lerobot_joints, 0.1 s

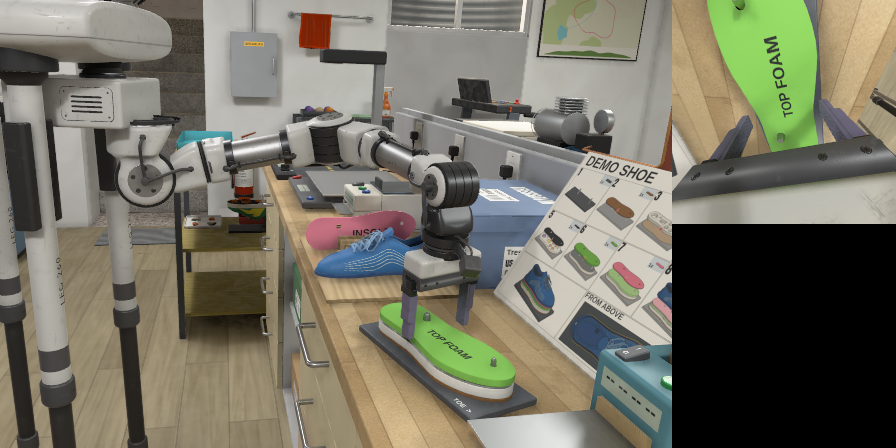R joints -18 102 96 84 -102 -89 -5, 768 -223 64, 0 7 -100, -87 -49 -3, 94. Torso joints 685. Base. Camera 626 -1043 445, -2 96 -27, 100 4 4
{"j1.pos": -17.8, "j2.pos": 102.4, "j3.pos": 96.0, "j4.pos": 84.1, "j5.pos": -101.5, "j6.pos": -88.9, "j7.pos": -4.8, "grip.pos": 85, "t1.pos": 685.1, "forward.pos": 0.0, "left.pos": 0.0, "turn_left.pos": 0.0}

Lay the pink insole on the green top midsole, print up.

{"j1.pos": -22.9, "j2.pos": 104.3, "j3.pos": 94.3, "j4.pos": 88.1, "j5.pos": -103.3, "j6.pos": -89.6, "j7.pos": -8.1, "grip.pos": 85, "t1.pos": 685.5, "forward.pos": 0.0, "left.pos": -0.2, "turn_left.pos": 0.0}
